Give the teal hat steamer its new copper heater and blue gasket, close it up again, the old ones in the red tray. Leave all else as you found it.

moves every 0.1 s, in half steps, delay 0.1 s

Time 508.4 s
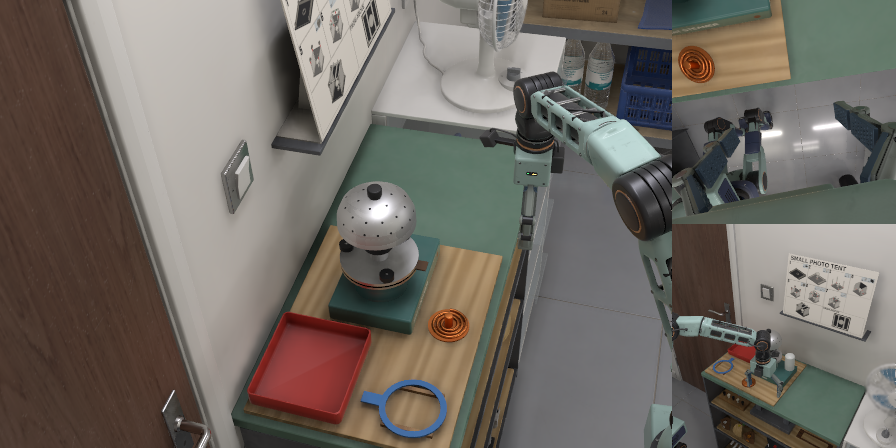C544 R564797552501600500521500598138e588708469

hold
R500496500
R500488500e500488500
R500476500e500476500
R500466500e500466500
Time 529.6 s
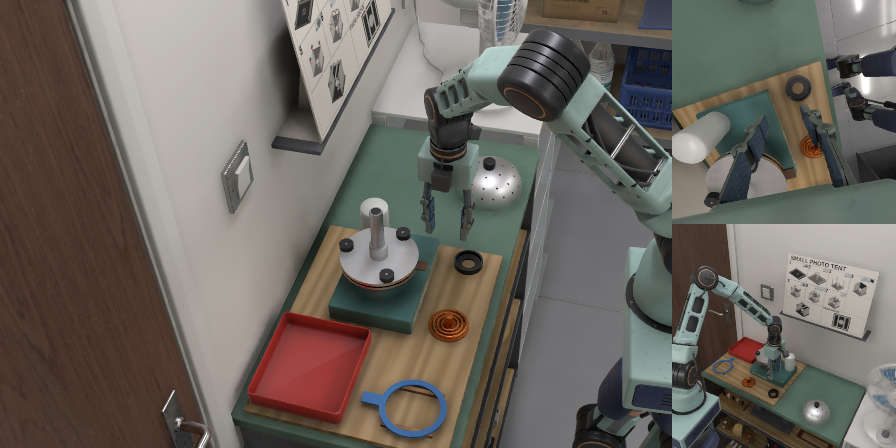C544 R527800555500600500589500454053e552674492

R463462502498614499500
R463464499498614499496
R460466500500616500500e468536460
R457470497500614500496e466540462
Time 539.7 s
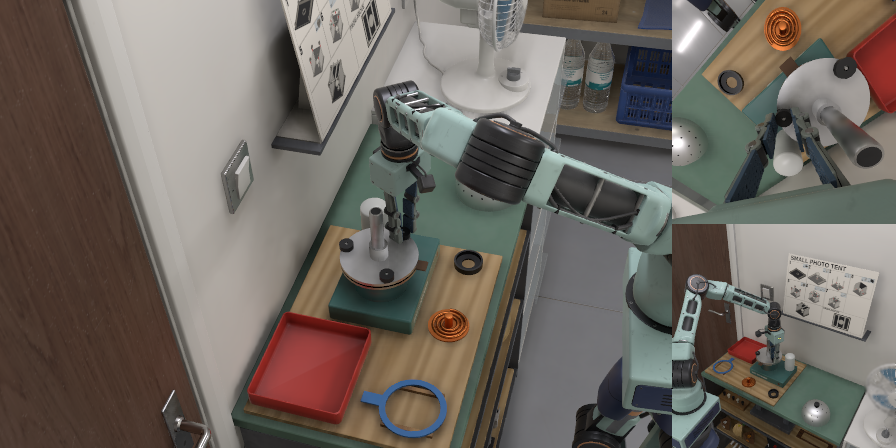C544 R507795550501600500429501429024e536692473

R500500500500474500500
R500500500500428500500
R500500500500398500500
R500500500500388500500e519470525
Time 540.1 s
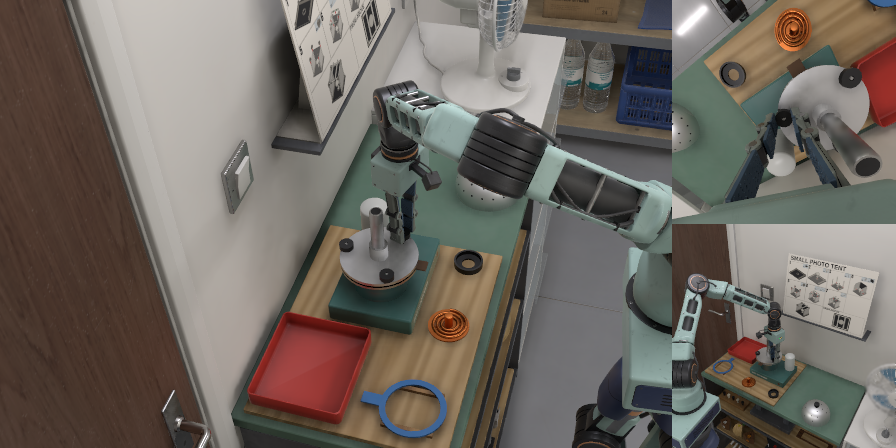C544 R507795550501600500449501414024e538689475

R502500501500388500500
R502500501500388500500
R502500501500388500500
R502500501500388500500
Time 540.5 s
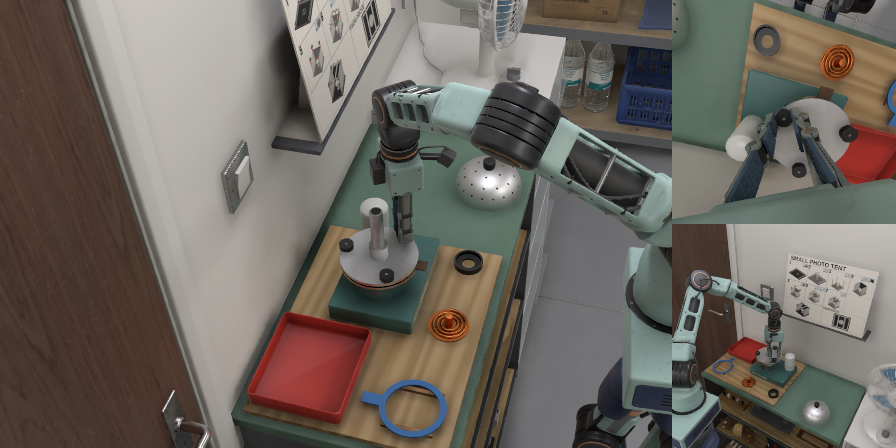C544 R507795550501600500531500405024e542683481

R502500501500388500500
R502500501500388500500e519480527
R502500501500388500500
R500500503500390500500
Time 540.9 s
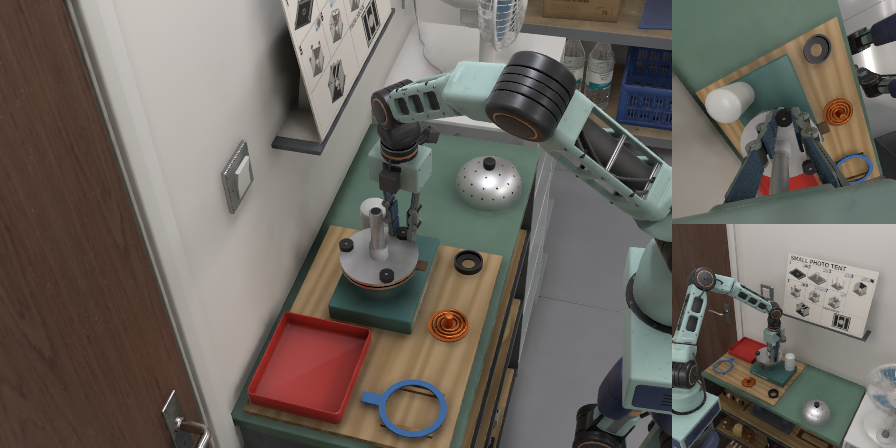C544 R507795550501600500592499461024e548677488

R500500503500388500500
R500500503500388500500
R499500502500388500500
R499500502500390500500
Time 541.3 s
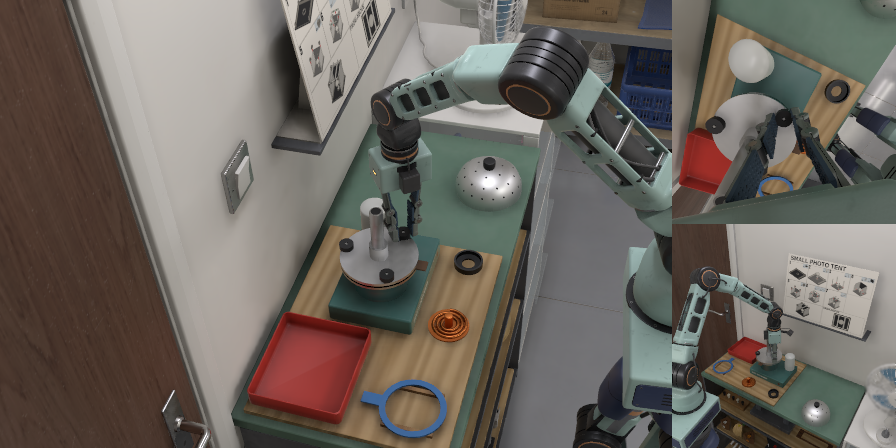C544 R507795549501600500590499544024e552673495

R499500502500388500500
R499500502500388500500e517494523
R499500502500388500500
R499500502500386500500
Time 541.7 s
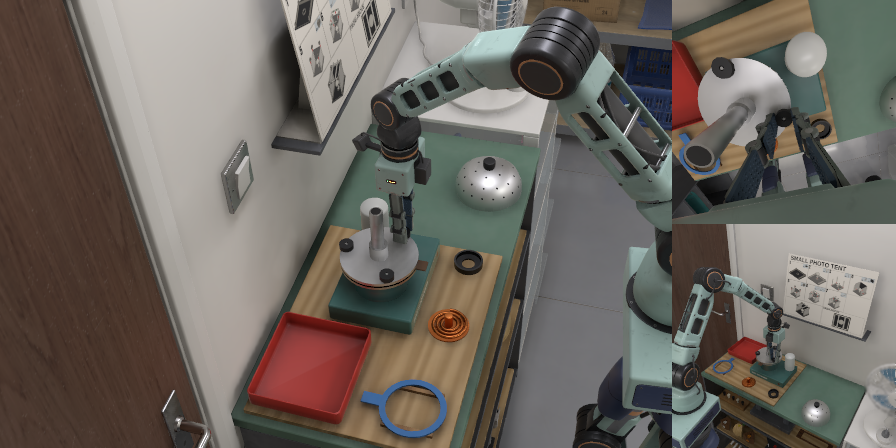C544 R507795550501600500527500596024e557671501

R499500502500388500500
R499500502500388500500
R500500500500388500500
R500500500500388500500
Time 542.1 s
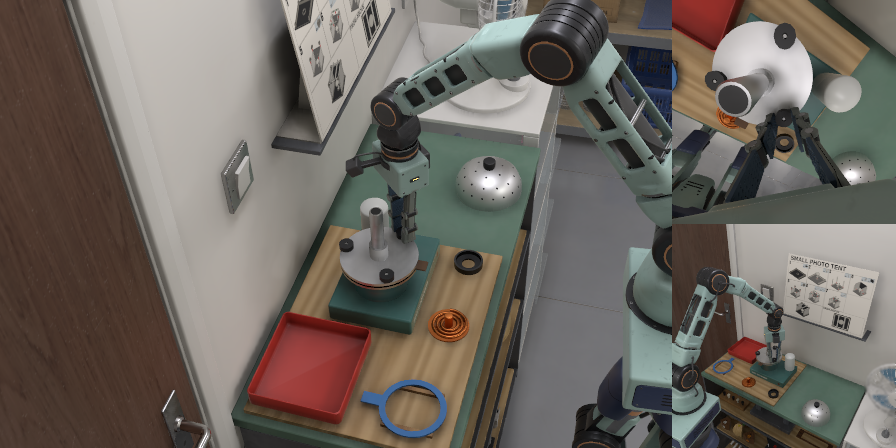C544 R507795550501600500445500583024e561670507

R500500500500388500500
R500500500500388500500
R500500500500386500500e511498521
R500500500500388500500
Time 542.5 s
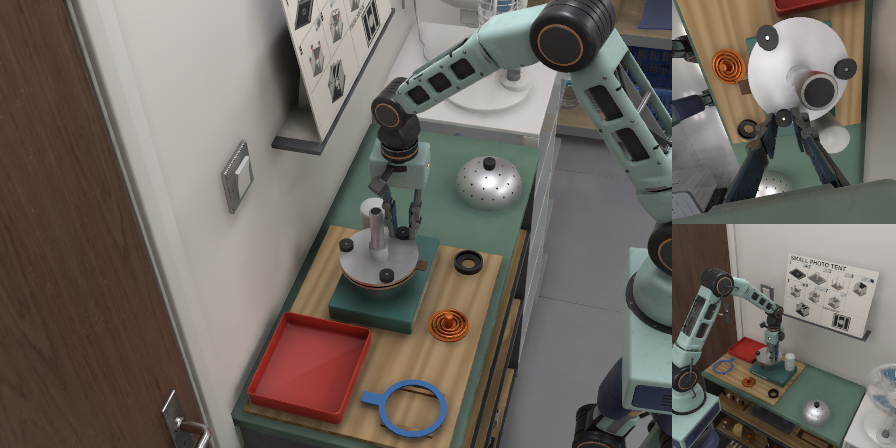C544 R507795550501600500401501513024e565669513

R500500500500390500500
R500500500500388500500
R500500500500414500500
R500500500500458500500
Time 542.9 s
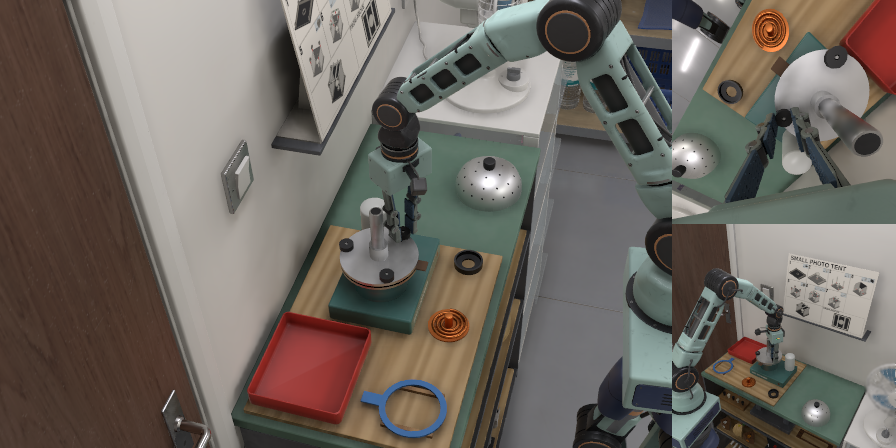C544 R507795550500600500425500434024e568669518

hold
hold
R500500500500500500512
hold
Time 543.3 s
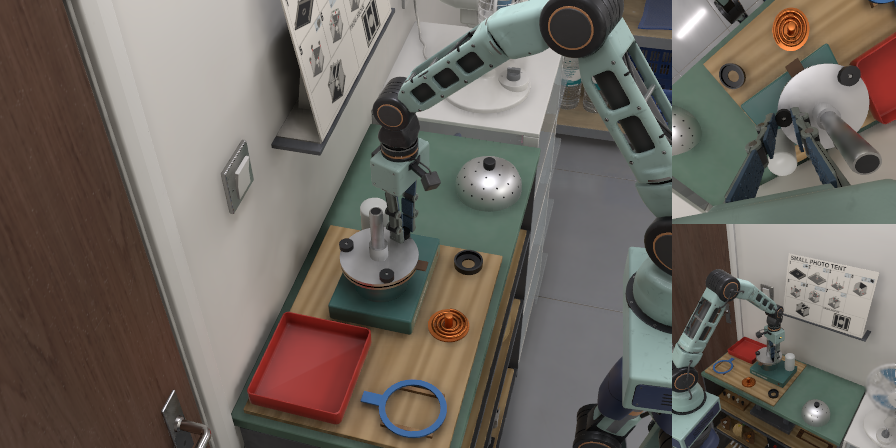C544 R507795549500600500438500421024e569669519

hold
hold
R500500500500508500500
R500502500500550500500
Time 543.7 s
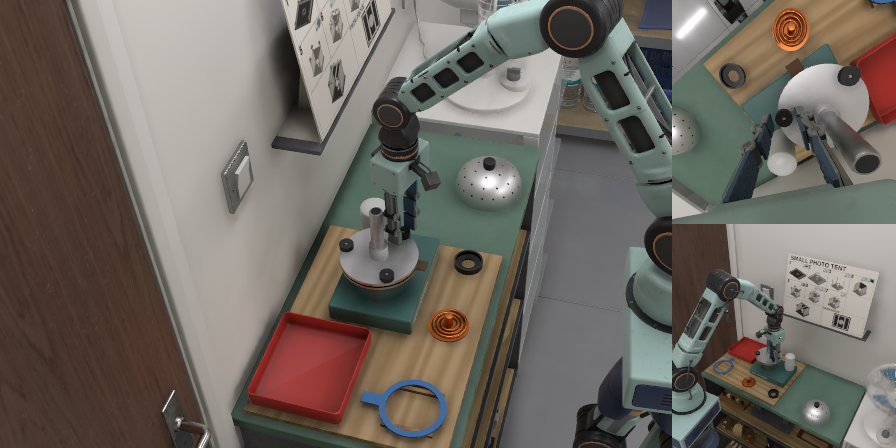C544 R507795549500600500439500421036e569669519

R500500500500592500500
R500500500500612500500
R500500500500616500500
R500500500500616500500
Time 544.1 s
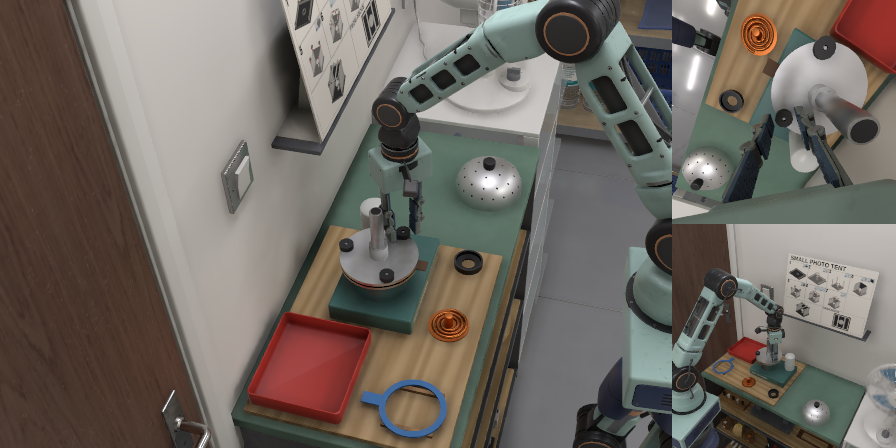C544 R507795550500600500405500468036e566669516

R500500500500616500500
R500500500500616500500
R500500500500614500500
R500500500500616500500
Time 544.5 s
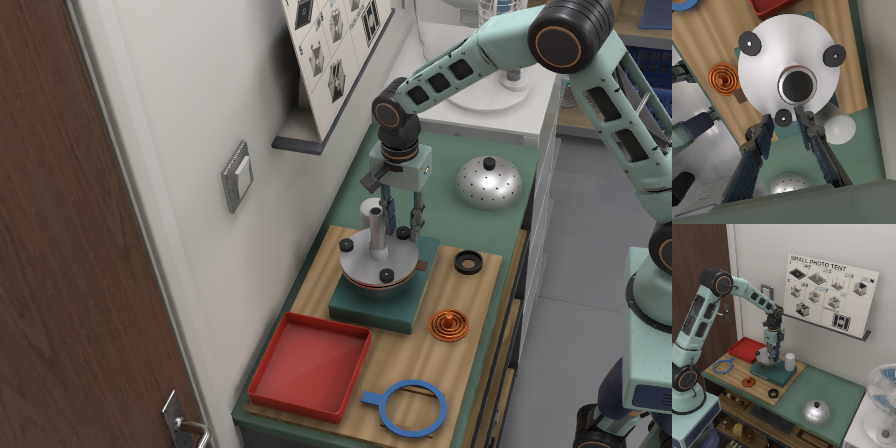C544 R507795550500600500415500553036e563669510

R501500498500614500500
R500500500500616500500
R500500500500616500500e479508469
R500500500500616500500
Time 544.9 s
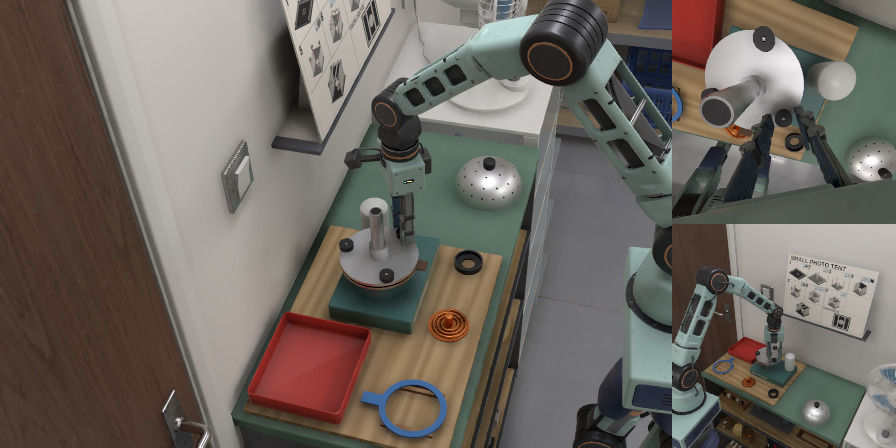C544 R507795550500600500487500599036e560670505

R501500498500616500500
R500500500500616500500
R500502500500616500500
R500502500500616500500
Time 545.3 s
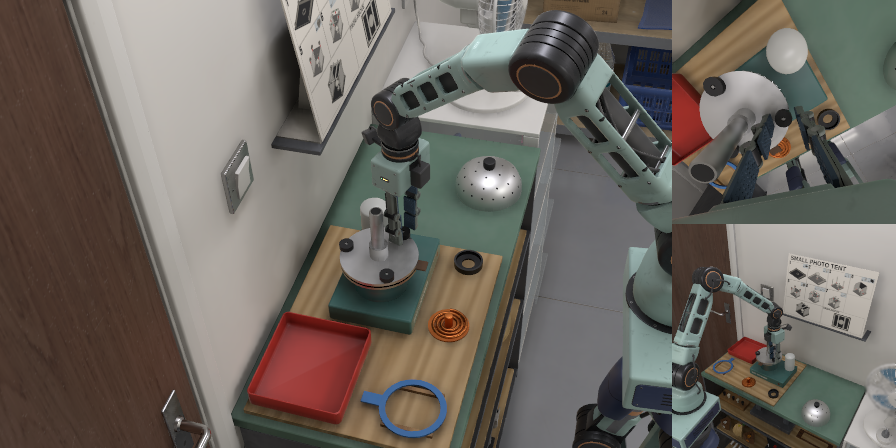C544 R507795550501600501569499573036e555672498

R500500500499616502500e476516466
R500500500500614500500
R500500500500614500500
R500500500500614500500
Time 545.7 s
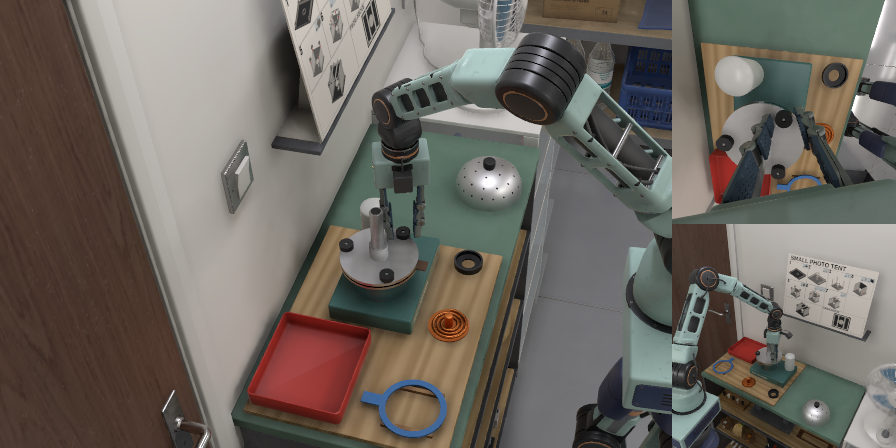C544 R507795550501600500600499504036e550675491

R500500500500616500500
R498500499500616500500
R500500500500616500500
R502500501500614500500e474532468
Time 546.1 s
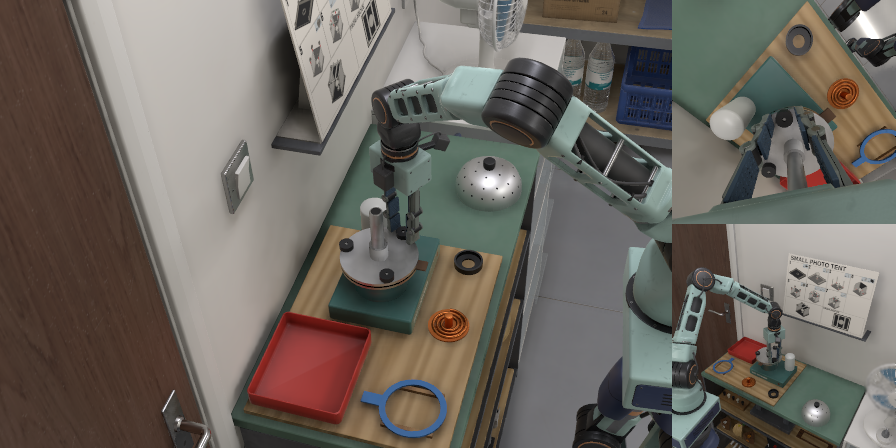C544 R507795550501600500558500418036e545679485

R500502500500616500500
R498502499500616500500
R500500500500612500500
R500500500500592500500
